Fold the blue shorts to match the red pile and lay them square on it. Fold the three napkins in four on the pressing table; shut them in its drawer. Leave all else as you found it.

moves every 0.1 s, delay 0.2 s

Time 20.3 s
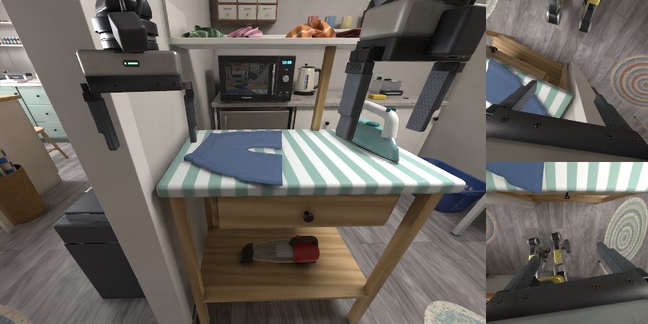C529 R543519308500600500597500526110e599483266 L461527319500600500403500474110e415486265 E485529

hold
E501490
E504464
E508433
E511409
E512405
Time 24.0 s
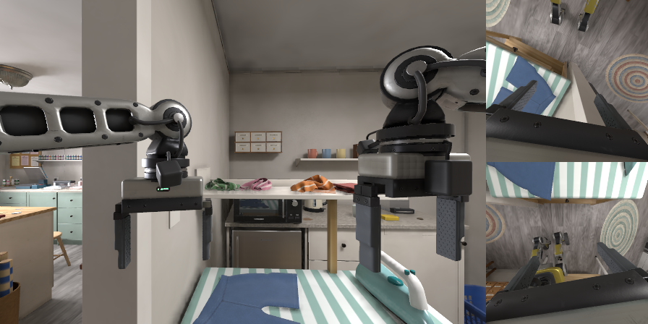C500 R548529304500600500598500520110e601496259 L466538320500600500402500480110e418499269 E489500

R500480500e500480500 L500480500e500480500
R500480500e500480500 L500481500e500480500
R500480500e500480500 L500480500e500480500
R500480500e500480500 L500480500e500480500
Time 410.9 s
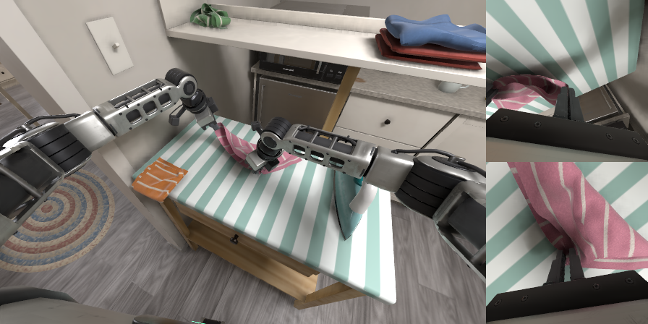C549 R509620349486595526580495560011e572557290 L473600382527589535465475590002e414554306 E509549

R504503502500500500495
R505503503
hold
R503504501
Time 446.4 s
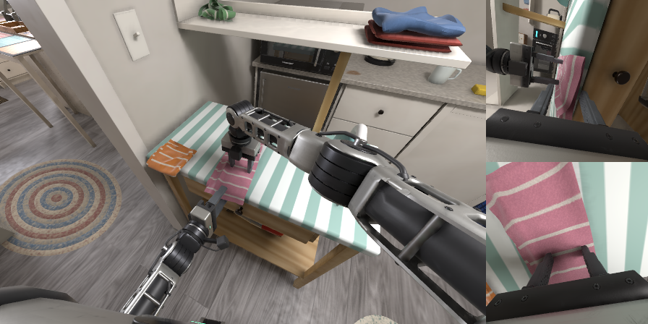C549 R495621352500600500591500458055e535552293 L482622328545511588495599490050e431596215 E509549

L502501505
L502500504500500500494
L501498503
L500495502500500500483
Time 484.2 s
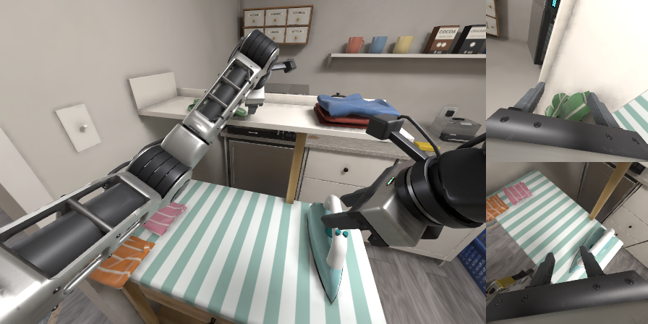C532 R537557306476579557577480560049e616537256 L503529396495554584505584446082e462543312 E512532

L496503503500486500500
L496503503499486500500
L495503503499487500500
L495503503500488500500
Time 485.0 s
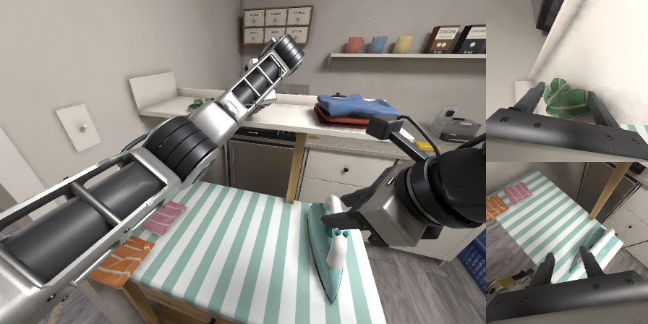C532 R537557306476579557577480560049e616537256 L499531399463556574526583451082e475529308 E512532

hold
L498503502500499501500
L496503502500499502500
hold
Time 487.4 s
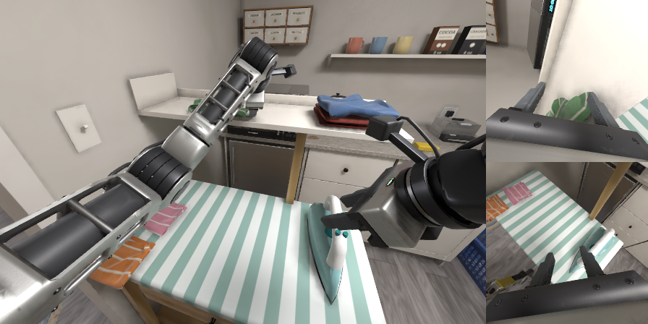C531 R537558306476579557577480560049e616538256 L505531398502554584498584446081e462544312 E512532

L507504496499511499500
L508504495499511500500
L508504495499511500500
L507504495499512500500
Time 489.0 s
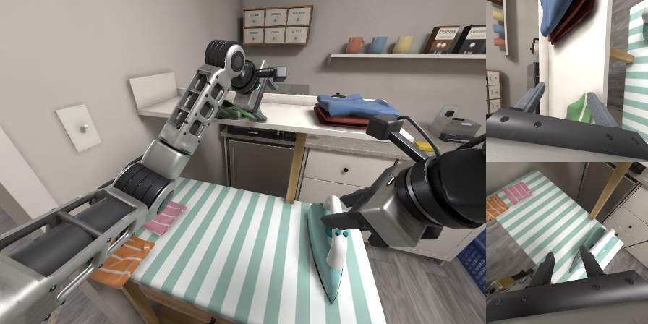C531 R537557306476579557577480560049e616538256 L517531386553554565465584458081e453552313 E512532

hold
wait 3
L501501500499499499500
L501499501499498499500
L501497503499497500500
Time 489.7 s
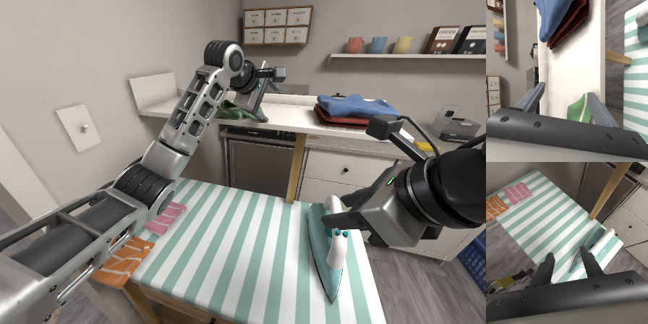C531 R537557306476579557577480560049e616537256 L518531385555554563463584460081e453552313 E512532

L500495505499495500500
L498496508499493499500
L496498511500491500500
L495500513500490500500
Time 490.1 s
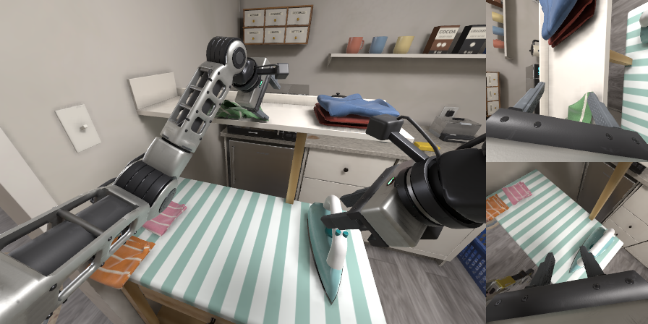C532 R537557306476579557577480560049e616537256 L518530386552555565466583456082e454550313 E512532

L496500512500491500500
L497502508501494500500
L498505504
L498508502500499500500
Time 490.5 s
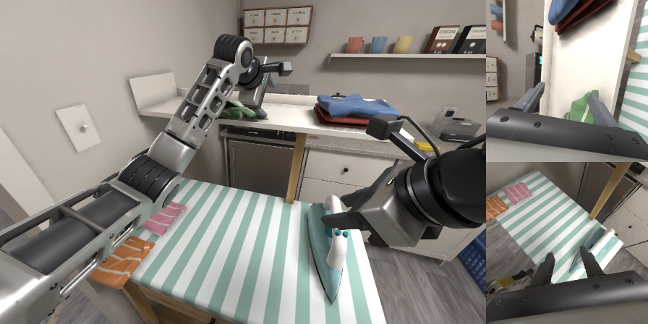C532 R537557306476579557577480560049e616537256 L516530391543556571473583452082e456547313 E512532

L499506502
hold
L499505501
L499505499
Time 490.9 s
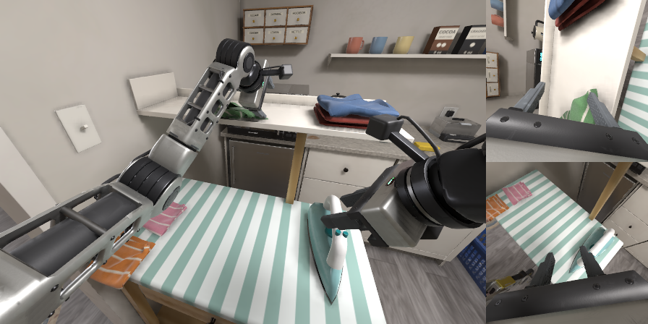C531 R537557306476579557577480560049e616537256 L516531393541555573474584452082e456549313 E512532

L499505497
L498505494
L498505491499501501500
L498505490
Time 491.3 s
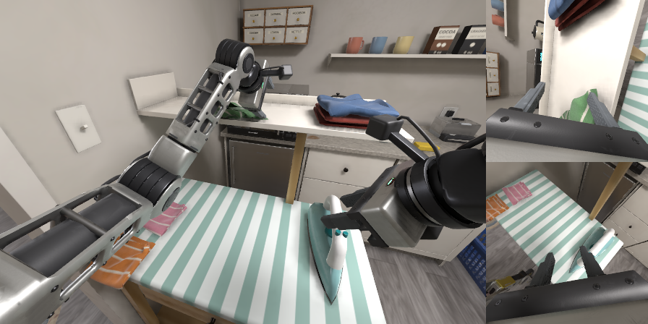C531 R537557306476579557577480561049e616538256 L515531392541554573474584452081e456549313 E512532

L498505489499501500500
L498505489
L498505490
L499505493498501501500
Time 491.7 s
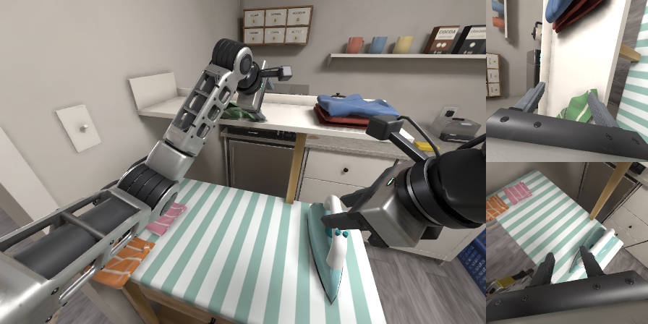C531 R537557306476579557577480560049e616538256 L515531388542554573474584453081e454552312 E512532

L499505495
hold
L500505499499500500500
L499501499500499500500
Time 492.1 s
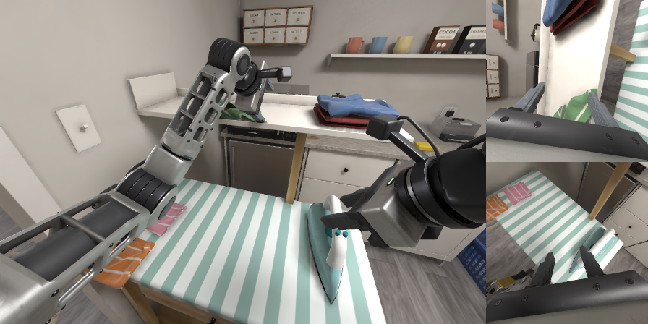C531 R537557306476579557577480560049e616538256 L514531384542554572473584453081e453554312 E512532

L498498498500498500494
L497497495503498498500
L497497490505498497493e491511498
L495500485507497497500
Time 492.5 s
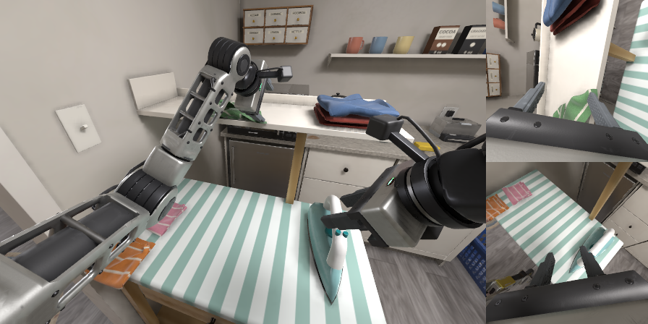C532 R537557306476579557577480560049e616537256 L513531383541554573474584453076e453554312 E512532

L495502481508496496494
L495503479508496496500
L495505480508497496495
L496506484508497496500
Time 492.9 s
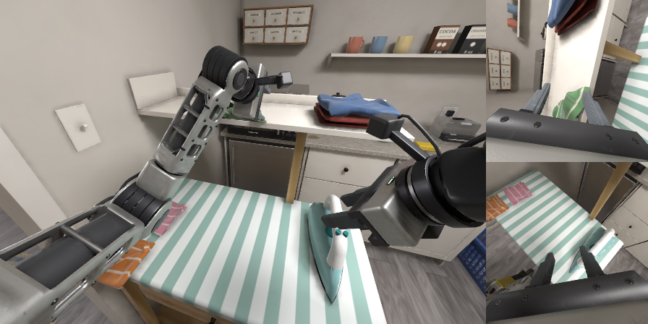C532 R537557306476579557577480561049e616537256 L512530377540544580481590461063e449561310 E512532

L497508487508497496495
L498511489509497496500
L498514490509497497496
L498515492509497497500
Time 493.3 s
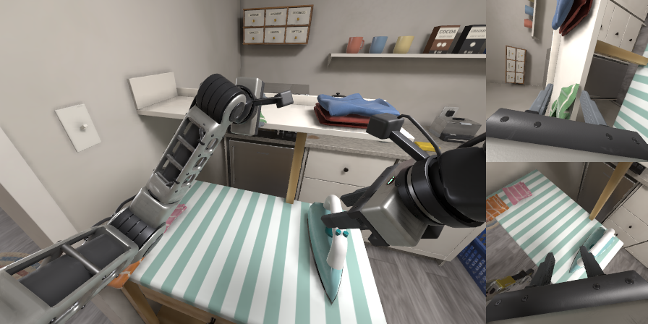C532 R537557306476579557577480561049e616537256 L510533369539531587488595471053e446572305 E512532

L499515494508497497500e490519484
L500513496506498497500e492514487
L500510497505499498500
L499506499
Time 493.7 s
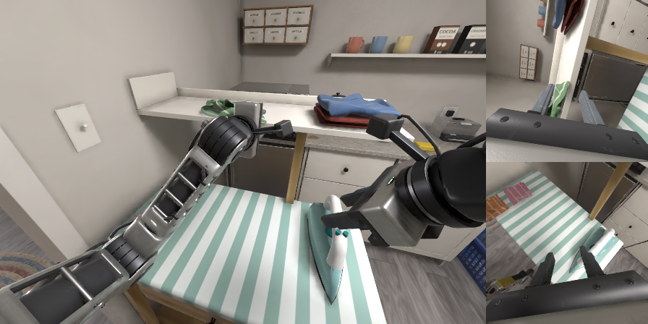C532 R537557306476579557577480561049e616537256 L509539366536517592494599484049e442582298 E512532

L500502500500499500497
hold
L500500500500500500500
hold
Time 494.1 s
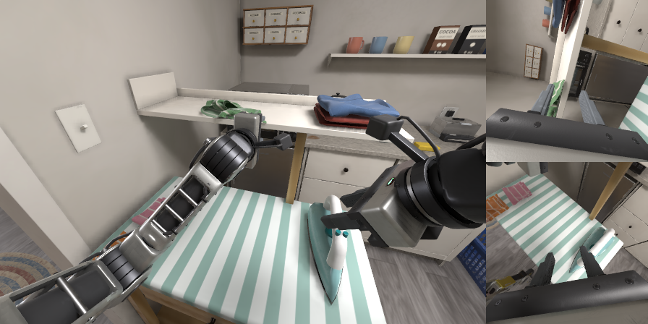C532 R537557306476579557577480561049e616538256 L509542365535512593496599488049e440585295 E512532

L500500500
hold
hold
hold
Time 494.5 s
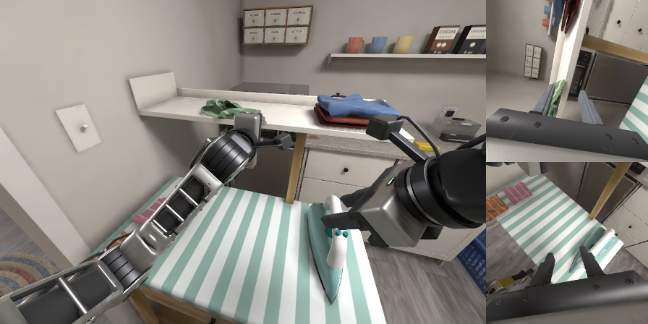C532 R537557306476579557577480560049e616537256 L509542365535512593496599488046e441585295 E512532

L500500500500500500503
L500500502499500500500
L500500505498499501500
L500500506498499501500
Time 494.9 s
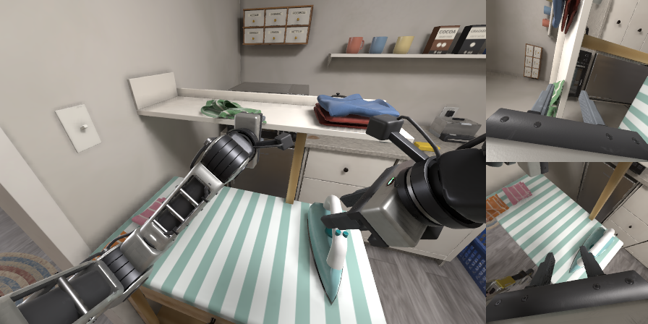C532 R537557306476579557577480560049e616537256 L509542365535513593496599488049e441585295 E512532

L500501506498499501500
L500501505498499501500
L500500505498498501504
L500500505498498501500
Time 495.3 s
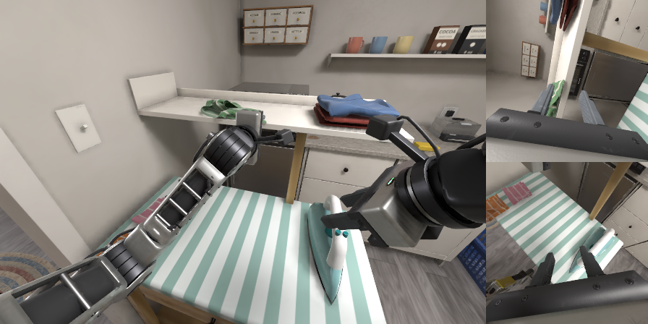C532 R537557306476579557577480560049e616537256 L509542368533516593495599485049e442583296 E512532

L500500506498499501500
L500501506498499501500
L500501506498499500500
L500500506498499500500
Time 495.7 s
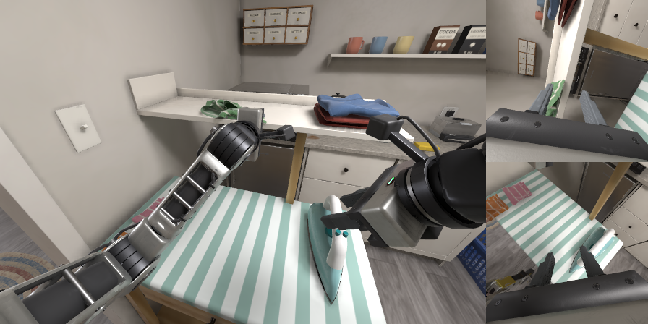C532 R537557306476579557577480560049e616537256 L509542370531519593494598482053e444582298 E512532

L500500505498499501500
L501501505498499501500
L501502505
L501501505499499500500
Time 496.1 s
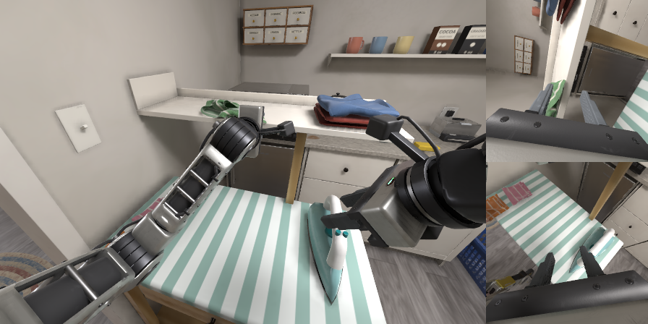C532 R537557306476579557577480560049e616537256 L509543373529523593493597479053e445580299 E512532

L501500506498499500500
L501500506498499501500
L501501505499499501500e501495504
L501502505499499500500e501496503
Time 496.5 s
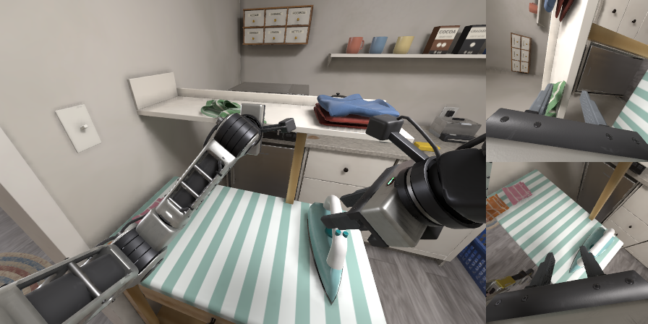C532 R537557306476579557577480560049e616537256 L510543375528525593493597476053e447579300 E512532

L501502505498499500500e503496503
L502502505498499501500
L502502504499499501500
L501503504499499500500
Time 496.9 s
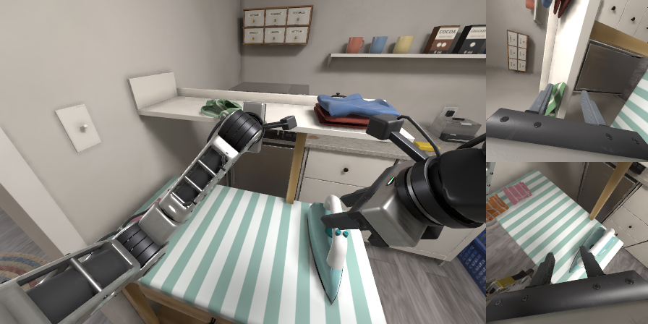C532 R537557306476579557577480560049e616537256 L510543377526527593493596473053e448577301 E512532

L501504503499499500500
L500504502
L500505502
L500506502
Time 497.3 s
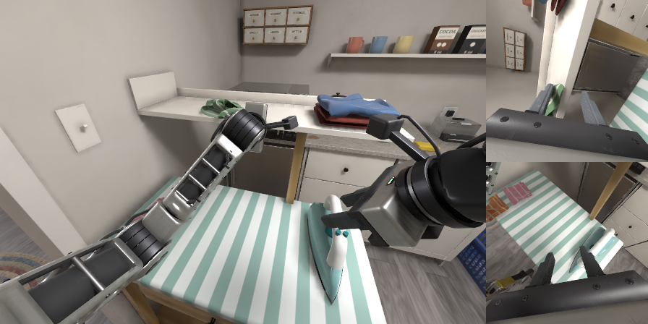C532 R537557306476579557577480560049e616537256 L511545379525529593493596472053e449576302 E512532

L500506501499500500500
L500504500
hold
hold
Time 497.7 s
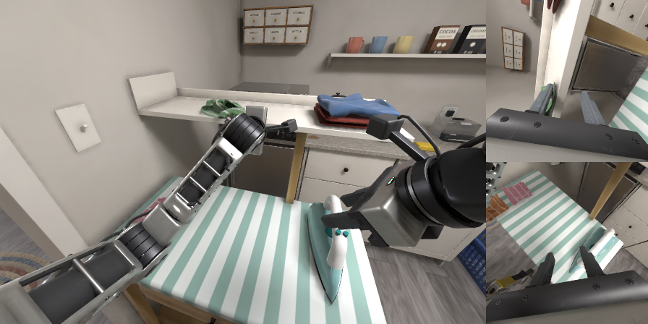C532 R537557306476579557577480560049e616537256 L511547380524530592493596471053e449577301 E512532

hold
L500501500
L500502500
L500503500
L500504499
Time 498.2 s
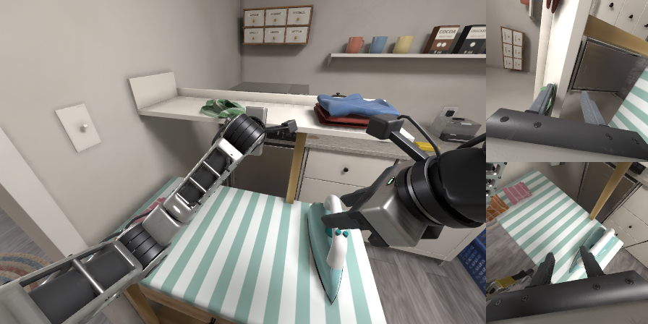C532 R537557306476579557577480560049e616537256 L511548379525530592493595471053e449577301 E512532

L500505500
L500506500
L500500500
hold
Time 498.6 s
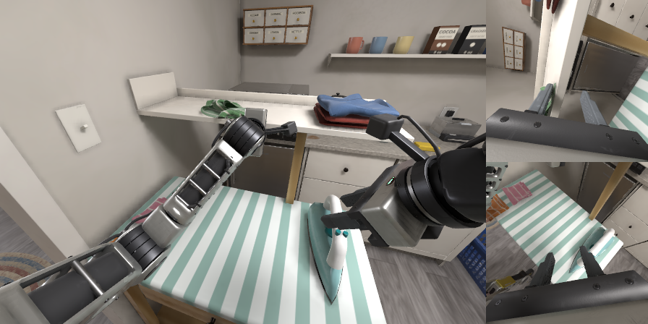C531 R537557306476579557577480560049e616537256 L511548379525529593493596472054e449578301 E512532

hold
L500501500500500500500
hold
hold
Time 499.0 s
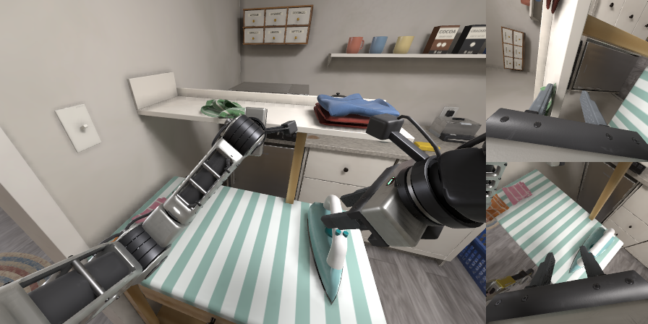C531 R537557306476579557577480560049e616537256 L511548379525529592493596472053e449578301 E512532

L499502500499499501500
hold
L500503501
hold
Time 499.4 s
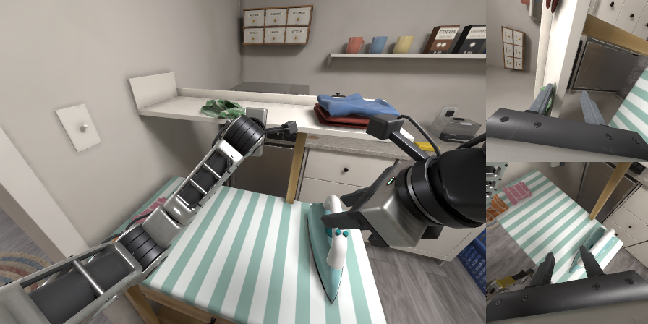C531 R537557306476579557577480560049e616537256 L511548379524529593492596472053e449578301 E512532

L499503498
L498503496
L498503495
L498502495
L498503495
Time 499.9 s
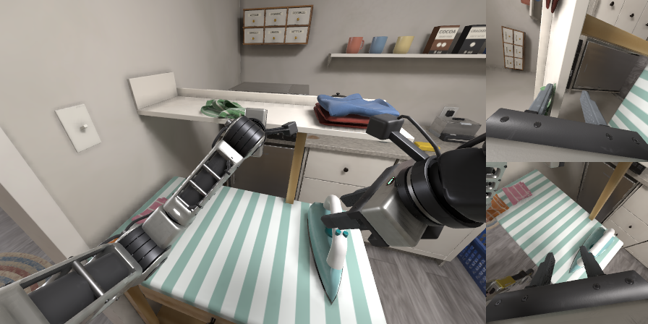C532 R537557306476579557577480560049e616537256 L510548378524529593492596472053e449578300 E512532

L498503496
L499503497
hold
hold
